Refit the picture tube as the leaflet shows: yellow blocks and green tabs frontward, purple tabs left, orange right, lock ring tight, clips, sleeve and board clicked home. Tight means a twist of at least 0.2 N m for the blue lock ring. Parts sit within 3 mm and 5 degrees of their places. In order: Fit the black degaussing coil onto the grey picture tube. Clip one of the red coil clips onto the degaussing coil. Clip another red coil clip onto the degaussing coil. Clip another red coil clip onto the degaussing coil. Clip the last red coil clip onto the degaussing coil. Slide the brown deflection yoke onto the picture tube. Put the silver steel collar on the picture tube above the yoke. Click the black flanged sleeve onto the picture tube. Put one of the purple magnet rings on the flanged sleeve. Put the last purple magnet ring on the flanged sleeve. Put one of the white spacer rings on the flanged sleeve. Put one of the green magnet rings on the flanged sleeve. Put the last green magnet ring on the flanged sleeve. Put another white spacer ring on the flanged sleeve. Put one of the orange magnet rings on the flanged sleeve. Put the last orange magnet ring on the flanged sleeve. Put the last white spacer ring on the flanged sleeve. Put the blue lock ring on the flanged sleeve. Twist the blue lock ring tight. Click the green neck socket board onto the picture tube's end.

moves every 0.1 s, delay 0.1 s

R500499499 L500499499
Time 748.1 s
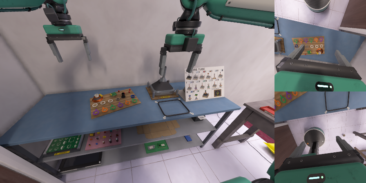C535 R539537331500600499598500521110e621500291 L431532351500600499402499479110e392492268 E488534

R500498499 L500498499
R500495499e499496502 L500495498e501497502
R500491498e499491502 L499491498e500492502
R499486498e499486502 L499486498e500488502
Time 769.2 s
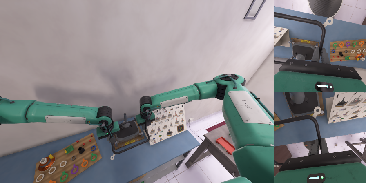C535 R513638339500600499593500537010e600553333 L462638320499600500407499464010e379552293 E488534

R485495553 L486495552e505502504
R485499553 L485499553e510506508
R485502551 L486502551e512510510
R486509550 L486509551e515513512
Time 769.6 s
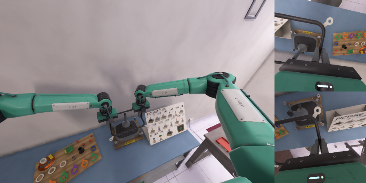C535 R506635361501600499593500537010e592553335 L456635341500600499407500463010e381551294 E488534

R487518547 L487518547e517519513
R489530539 L490530539e518525513
R492540528 L493541528e517527512
R496549515 L496549515
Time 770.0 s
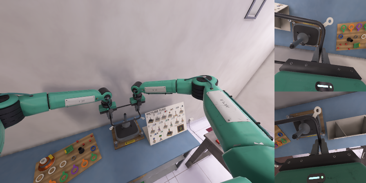C535 R501642381500600499593500537010e579559338 L450642361500600499407500464010e387558299 E488534

R498553505 L499553505
R500555499 L500555500
R501556498 L501556498
R501552498 L501552498
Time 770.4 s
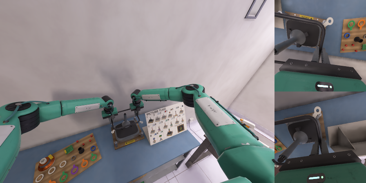C535 R499664385500600499593500537010e573572339 L449664365500600500407500464010e392571301 E488534

R500544499e483526496 L500543499
R500536498 L500536499
R500527498 L500527499
R501519498 L501519498
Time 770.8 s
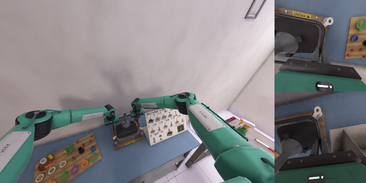C535 R500684385500600499593500537010e567584337 L449684365500600500407500464010e397583302 E488534

R501512498 L501512498
R500505498
L500501499
hold
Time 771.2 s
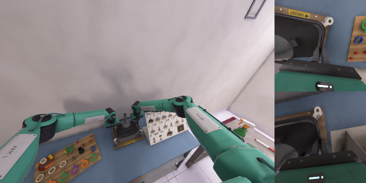C535 R500690385500600500593500537010e565588336 L449690365500600500407500464010e399587302 E488534

hold
L500498499
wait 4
R502500497500499500500 L503499497
R504502496 L505500495
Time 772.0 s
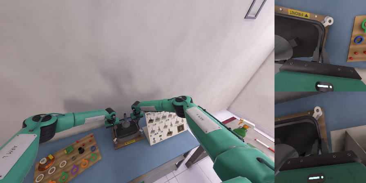C535 R500690385500600500593500537010e565588336 L449690365500600500407500464010e399587302 E488534

hold
R502500498 L502500498
R501502498 L501502499
R500505498 L500504499
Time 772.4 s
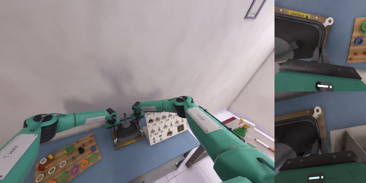C535 R501691384500600500593500537010e566588336 L450691364500600500407500463010e399587302 E488534

R500505499 L500505499
R500504499 L500504499
R500504499 L501504498
R500504498 L500503498
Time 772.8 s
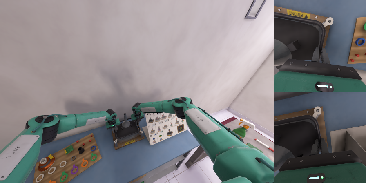C535 R501693384500600500593500537010e565590336 L450693364500600500407500463010e400589302 E488534

L501501499
hold
hold
hold
R500501499 L500501499
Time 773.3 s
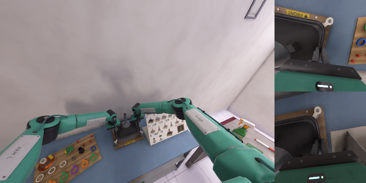C535 R501694384500600500593500537010e565591336 L450694364500600500407500463010e401590302 E488534

R500504499 L500504499
R500504498 L500504499
R500503499 L500502499
hold
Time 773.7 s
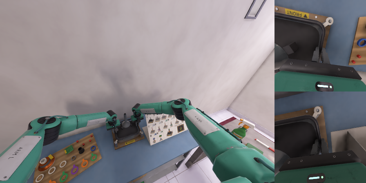C535 R501696384500600500593500537010e564592335 L450696364500600500407500464010e402591302 E488534

L501500498
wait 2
L500498499500500500500
hold
R501500498500500500510 L500499499500500500510
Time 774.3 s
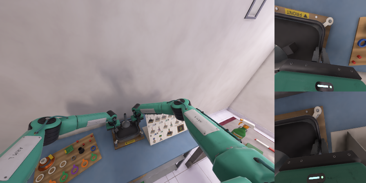C535 R501696385500600500593500537010e564592335 L450696364500600500407500463010e402591302 E488534

R502500499500500500508 L499499498500500500508
hold
hold
R499496498 L500497499
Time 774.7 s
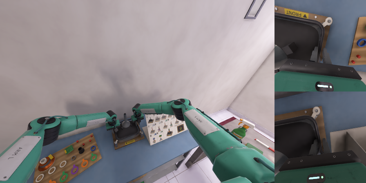C535 R501696385501600500593499537017e564592336 L450696364500600500407500463017e401591302 E488534

R499491498 L500491499
R499479498 L497479495
R500466498 L493466489
R500454498 L488457482e473470494
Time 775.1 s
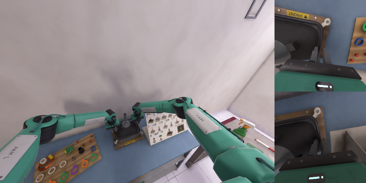C535 R501691384500600500593500537018e566589336 L449691363500600500407500463018e399588301 E488534

R501448498 L485453476e468465490
R502445498 L482452473
R505446495 L481452472
R508446491e520467500 L481452472
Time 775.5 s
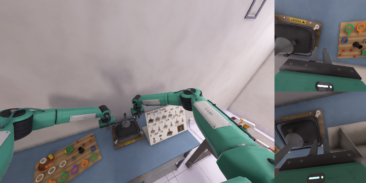C535 R502667384500600500593500537018e575573338 L442669353500600501407500463018e382570295 E488534

R513448486e523466498 L482452472
R518451481 L482452472
R522456477 L483452473
R525459475 L483453473
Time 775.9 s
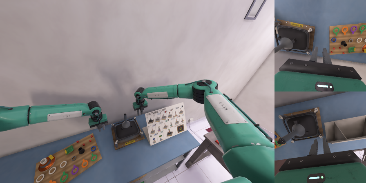C535 R508650378500600500593500537018e584563338 L435653343500600501407500463018e372561288 E488534

R527458474 L482451473
R527460473 L481453472
R528460473 L481452472
R527460472 L482452472e481480468
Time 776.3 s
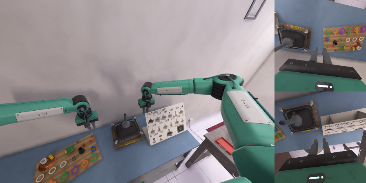C535 R519633368500600500593500537018e600554332 L428633332500600501407500463018e361552275 E488534

R527460472e531480480 L482452473e483481468
R527460473e530481479 L482452473e485484468
R527460473e530483478 L482452473e486485467
R527460473e529487477 L482452472e488485467
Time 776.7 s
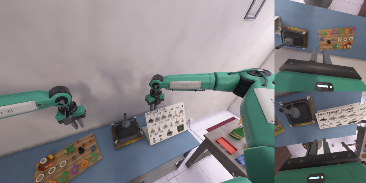C535 R530615357500600501593500537018e614544324 L420612321500600501407500463018e353543260 E488534

R528460473e529488475 L482451472
R528460472e527490475 L483453473
R528460472e526492474 L484457475
R526462474e523492475 L487465480
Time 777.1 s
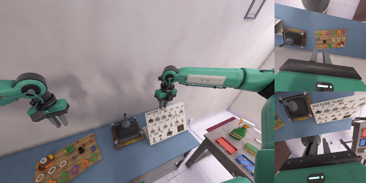C535 R543597345500600500593500537018e630539311 L412591310500600501407500463018e347537243 E488534

R524465477 L491476486
R519471482 L495486493
R513481487
R507490493
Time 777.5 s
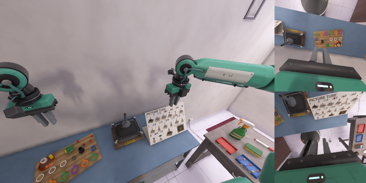C535 R550586338500600500593500537018e636537304 L409584306500600500407500463018e346537239 E488534

R503495497500500500500 L500500499
hold
R500499498
hold
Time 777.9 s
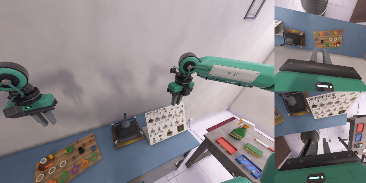C535 R551584337500600500593500537018e637537301 L409584306500600500407500463018e346537238 E488534

hold
hold
L501499499
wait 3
B501497496
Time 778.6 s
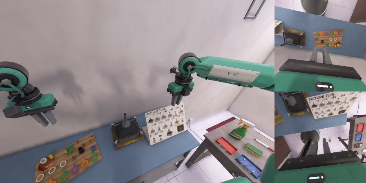C535 R551584337500600500593500537018e637537301 L409584306500600500407500463018e346537238 E488534

B503490484
B507480467
B509470451
B511463439
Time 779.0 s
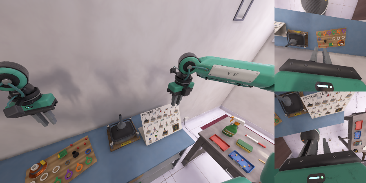C534 R552583337501600501593499537018e637537304 L410584307501600500407501463018e347537236 E488534

B512458432
B513458432
B512459434
B510466444
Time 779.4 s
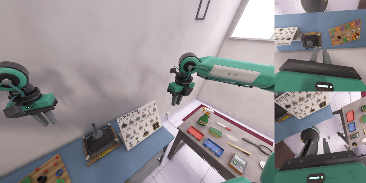C535 R551584336500600500593500537018e633537302 L409584306500600500407500463018e343536233 E488534

B508473456
B505485474
hold
hold
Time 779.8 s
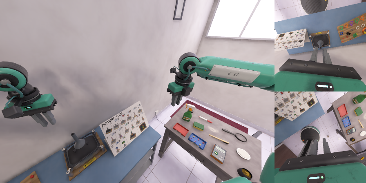C535 R550584336500600500593500537018e634537301 L409584306499600500407499463018e343537236 E488534

hold
hold
hold
hold
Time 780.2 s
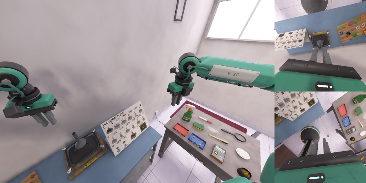C535 R551584337500600500593499537018e638537302 L410584306500600500407500463018e347537239 E488534

hold
hold
hold
E504501
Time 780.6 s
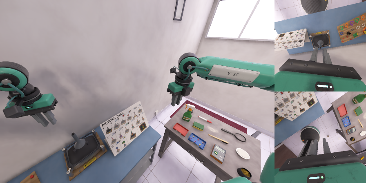C535 R551584337500600500593500537018e637537301 L409584306500600500407500463018e346537238 E488534

E522504
E551509
E585515
E617521
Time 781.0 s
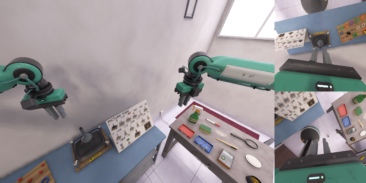C536 R564583330500600500596500526018e645537286 L419583316500600500404500474018e349536256 E495536

E639525
E652527
E653527
E641525
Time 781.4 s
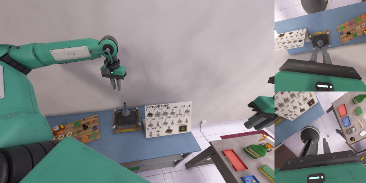C542 R611581280500600500595500470018e656534199 L483581347500600500405500530018e391533335 E528541

E620522
E587516
E551509
hold
